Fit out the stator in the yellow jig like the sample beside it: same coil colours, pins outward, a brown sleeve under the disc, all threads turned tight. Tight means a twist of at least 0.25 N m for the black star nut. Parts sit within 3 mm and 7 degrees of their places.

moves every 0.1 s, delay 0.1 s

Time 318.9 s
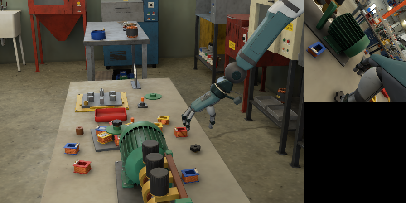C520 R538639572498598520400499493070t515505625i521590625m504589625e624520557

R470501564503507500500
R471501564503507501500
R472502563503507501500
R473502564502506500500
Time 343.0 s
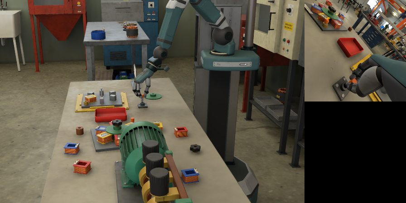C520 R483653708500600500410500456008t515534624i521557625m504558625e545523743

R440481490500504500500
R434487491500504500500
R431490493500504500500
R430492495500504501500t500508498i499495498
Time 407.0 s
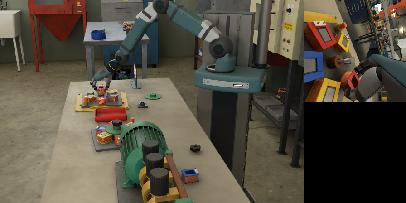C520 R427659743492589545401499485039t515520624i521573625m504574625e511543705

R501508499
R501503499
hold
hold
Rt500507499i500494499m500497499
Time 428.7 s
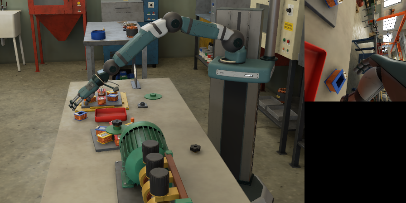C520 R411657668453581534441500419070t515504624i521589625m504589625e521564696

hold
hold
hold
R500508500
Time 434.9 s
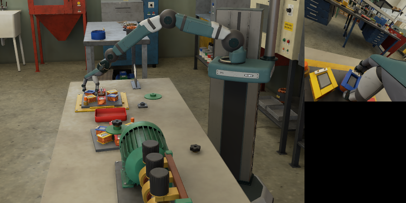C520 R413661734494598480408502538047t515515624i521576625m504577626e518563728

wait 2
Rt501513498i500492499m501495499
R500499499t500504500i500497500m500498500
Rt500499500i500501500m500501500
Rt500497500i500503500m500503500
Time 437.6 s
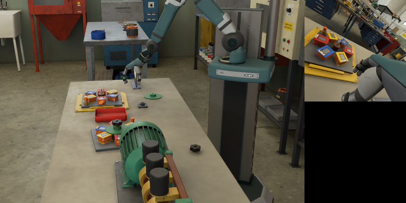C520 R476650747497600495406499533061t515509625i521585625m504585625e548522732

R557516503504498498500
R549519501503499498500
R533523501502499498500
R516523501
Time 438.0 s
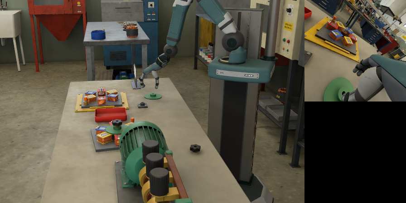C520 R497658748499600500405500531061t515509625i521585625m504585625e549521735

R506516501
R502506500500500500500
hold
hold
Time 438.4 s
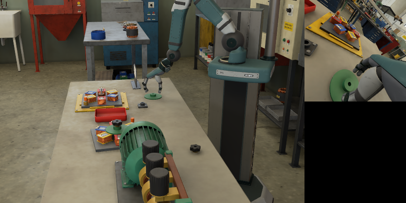C520 R498662748500600500405500531061t515509625i521585625m504585625e546524736

hold
hold
R499509500t500501500i500499500
R499518500t500508500i500495500m500497500
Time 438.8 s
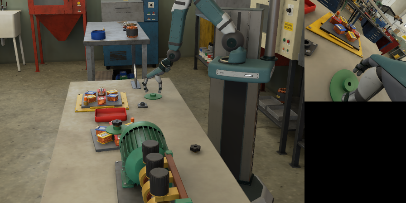C520 R498664748500600500405500531061t515509625i521585625m504585625e545525736

R500514500t500502500i500499500m500499500
R500505500t500509499i500494500m500496500
Rt500500499i500499500
Rt500506500i500495500
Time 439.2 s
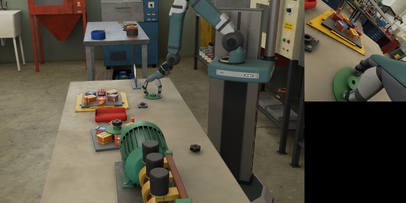C520 R498667748500600500405500531050t515516624i521580625m504582625e542528737

Rt500497500i500501500
Ri500501500
Rt500510500i500488500m500489500
Ri500488500m500488500
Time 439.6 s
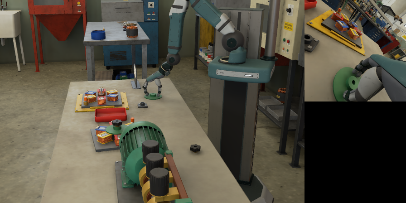C520 R498667748500600500405500531046t515517624i521578626m504578625e542528737

Rt500511500i500487500m500488500
Rt500502500m500495500
Rt500497500i500499500
Rt501507498i500495498
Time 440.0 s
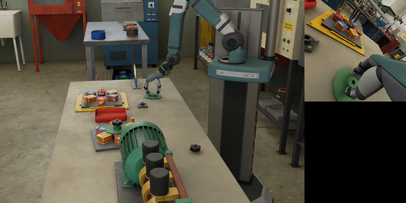C520 R498667748500600500405500531030t515522625i521567626m504568625e542528737

Rt501516496i500492497m500497498
Rt502521495i499488497m500495498
R498492500t501516496i499491497
R493477500500499500500t501512497i499492498m500496499
R479467498500498500500
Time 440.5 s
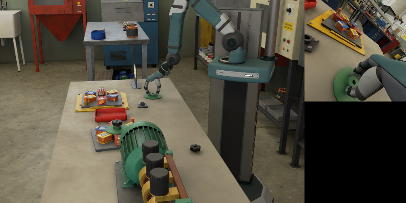C520 R497665748500600500405500531027t515526624i521566625m504568625e545525736

R460466495500496500500
R445470492500494500500t501514497i500490498m501495499
R439474488500494500500t501516496i500489497m501494498
R438477484500494500500t502518495i499488496
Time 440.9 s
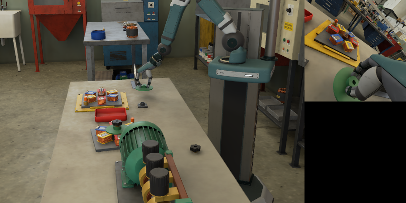C520 R479651746500600500403500525027t515525624i521566625m504568625e548521731

R438479482500493501500
R437481479500493501500m500494498
R437483476500494501500
R440487473500494501500
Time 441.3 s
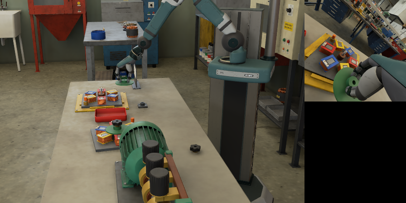C520 R452643738501600500401500515026t515525624i521566625m504568625e540527727

R444491473500494501500
R456501477500495501500
R473513484
R487516492500499501500
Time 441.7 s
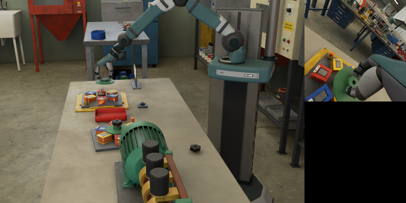C520 R431641728501600500400501507026t515525624i521566625m504568625e530538723

R496509497
R500502499
hold
hold
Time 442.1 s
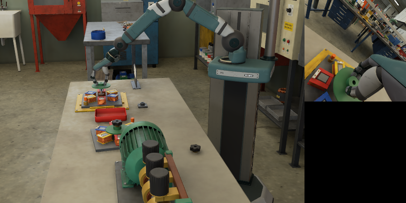C520 R429645726500600500400500507026t515525624i521566625m504568625e529540723

R500506499
R500512499
R499517499
R499518500
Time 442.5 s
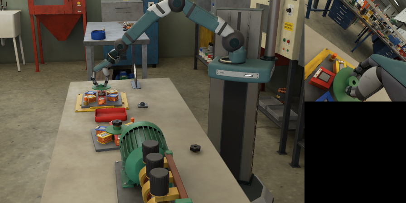C520 R429648726500600500400500507026t515525624i521566625m504568625e527542723

R501517500
R500514500
R500508500
hold
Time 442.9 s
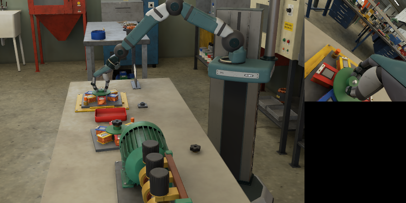C520 R429655726500600500400500507026t515525624i521566625m504568625e525546723

hold
R500500500t501514497i500491498m500495499
Rt500505499i500497499m500498499
Rt500499500i500501500m500501500
Rt500497500i500503500m500503500
Rt500495500i500505500m500505500
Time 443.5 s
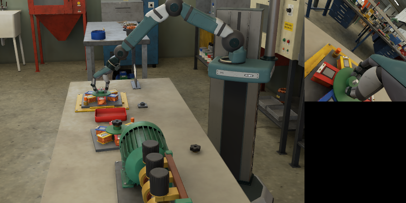C520 R429655726500600500400500507030t515523624i521568625m504569625e525546723

Rt500484500i500518500m500516500
Rt500485500i500516500m500514500
Rt500488500i500513500m500509500
Rt500497500i500504500
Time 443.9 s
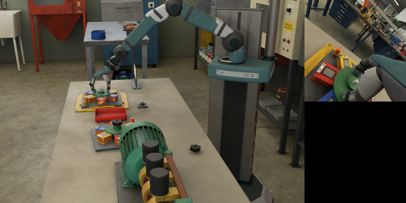C520 R429655726500600500400500507061t515508624i521585625m504584625e525546723

Rt500501500i499500500
Ri500498500
hold
R500497499
R501486497499500500500
R501475492
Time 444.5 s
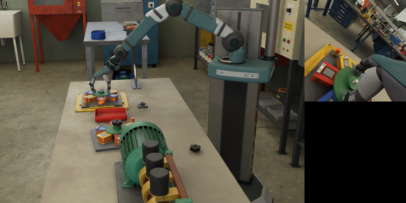C520 R429654726500600500400500507060t515509624i521584625m504584625e526544723

R503474477499497500500
R504480461499495500500
R506488447498494500500
R509493441498493500500
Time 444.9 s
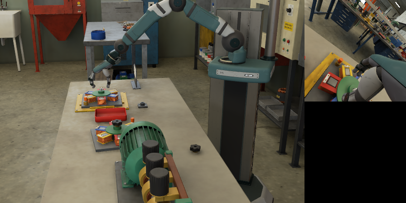C520 R430644714499600498400499502060t515509624i521584625m504584625e530539717

R513495437497493500500
R516496435497493500500
R518497434497492500500
R521498435497492500500
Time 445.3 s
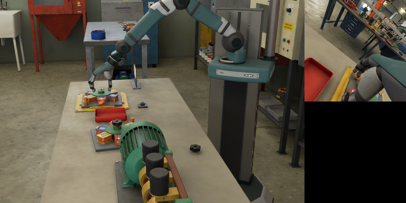C520 R436642687500600494400499491060t515509624i521584625m504584625e533535706

R524500437497492500500
R527499437497492500500
R530499438497492499500
R532501439497492499500
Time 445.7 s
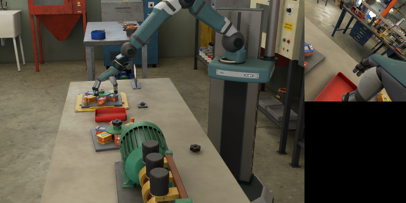C520 R446642660500600490402498479060t515509624i521584625m504584625e538533696

R534502442497492499500
R537502443497492499500
R540502445497492499500
R542502447497492499500
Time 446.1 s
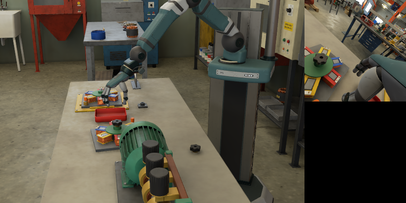C520 R461643636503599487405499468060t515509624i521584625m504584625e544532686

R544503448497492499500
R547504450497491499500
R549505452498491498500
R551506455498492498500
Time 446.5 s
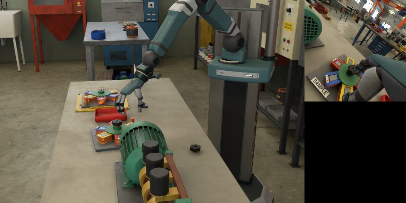C520 R480644615506598484410498456060t515509624i521584625m504584625e551531677

R553507458497492498500
R555507459497492498500
R557508462497491498500
R558509465497491498500
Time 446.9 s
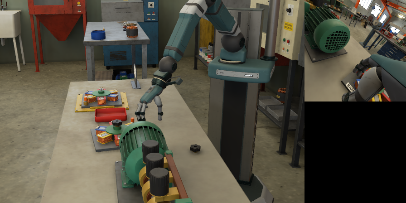C520 R503647597511598481416499445060t515509624i521584625m504584625e559531669

R558511469498492498500
R557512472498492497500
R554514476498493498500
R547516481498494498500
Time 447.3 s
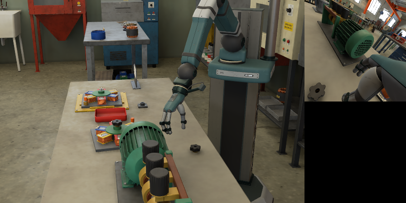C520 R527652585516597480424500435060t515509624i521584625m504584625e567533662

R533519487499495499500
R520521493
R510514497500499499500
hold
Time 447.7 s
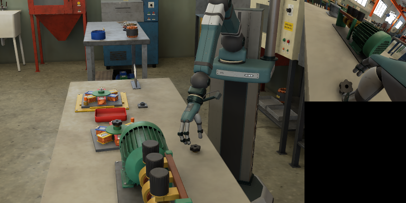C520 R539660581519596480428500431060t515509624i521584625m504584625e569537657

hold
hold
R500506499
R500513500
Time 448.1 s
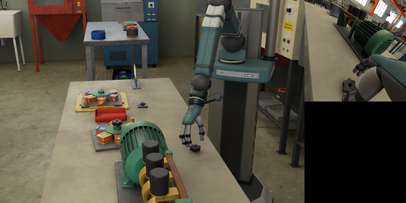C520 R540661580519596480428500431060t515509624i521584625m504584625e569538656

R500516500499501500500
R500514500
R500508500
hold
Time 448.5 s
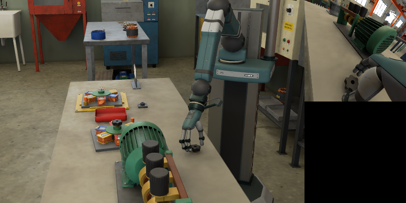C520 R540667580519596479427500431060t515509624i521584625m504584625e568542654

hold
hold
R500500500502497502500t500512500i500488500m500488500
R500500500503495503500
R500500499502496502500t500511500i500488500m500488500
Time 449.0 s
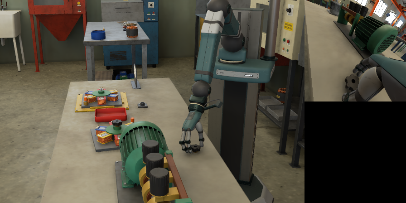C520 R540667580518596481429500429048t515515624i521578626m504578625e568542654

Rt500510500i500489500m500489500
Rt500509500i500495500m500495500
Rt501501499i500498499m500500499
Rt501509497i499494498m500498498
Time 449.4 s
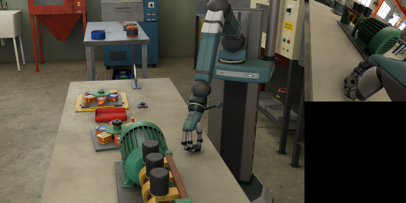C520 R540667580517597483431500428034t515521625i521570626m504570626e568542654

R500500500t501516496i499489497m501495498
Rt501519496i499488497
Ri500486496m500493498
Rt502519495
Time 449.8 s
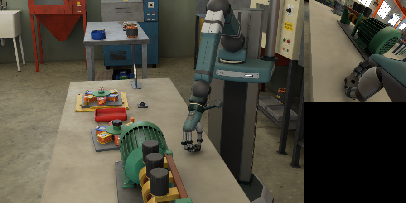C520 R540667580517597483431500428031t515523624i521569625m504569625e568542654

R499497501
R493486503500501500500
R484474506500503500500
R469472511500506500500
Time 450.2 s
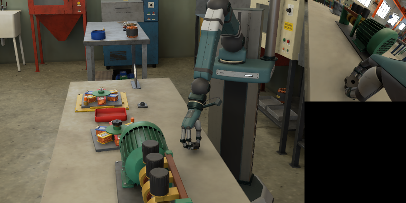C520 R537661581517597482429499429031t515523624i522569625m504569625e568538657

R455477518500509500500
R445481524501511500500
R440484529501512500500
R439485533500513500500
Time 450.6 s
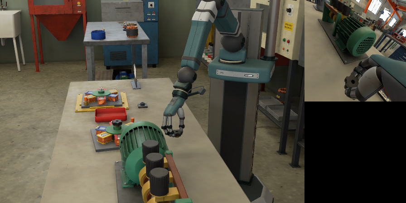C520 R515653590514597480419500441031t515523624i522569625m504569625e561534665

R440487536500513500500
R441488540500513500500
R443488542500512501500
R445488546500512501500
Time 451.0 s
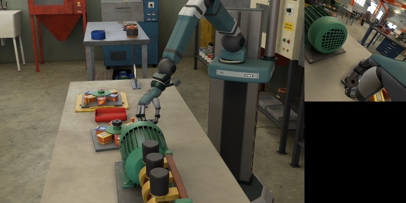C520 R490647606510597478409500457031t515523624i522569625m504569625e552532674

R447489549500513500500
R449490551500513500500
R452491553500512500500
R455492556501512500500
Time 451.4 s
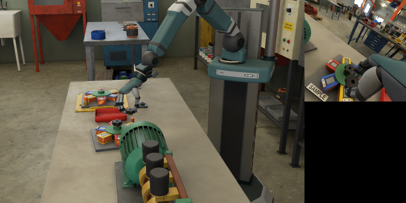C520 R468643627506597476403500475031t515523624i522569625m504569625e546531684

R457492557500512500500
R460493559500512501500
R462494561500512501500
R465495563500512500500
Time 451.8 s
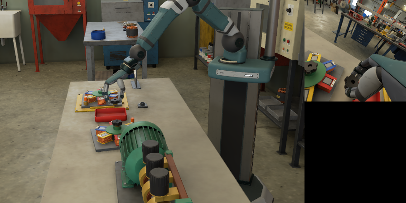C520 R451640651501597475400500493031t515523624i522569625m504569625e540531695

R468496565500512500500
R471496567500512500500
R475497568500512500500
R478498568500512500500
